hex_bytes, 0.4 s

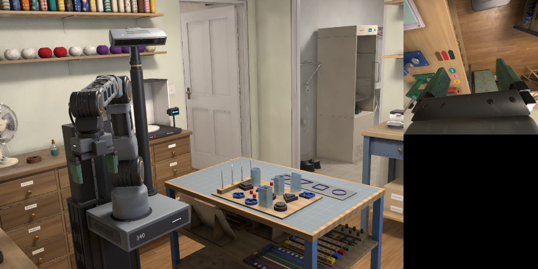R -306 312 992, 0 100 0, 71 0 70, 94. Base. Camera 695, -1 22 98, 100 6 0

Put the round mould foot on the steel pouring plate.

7FD80780080080080000091E8129B1
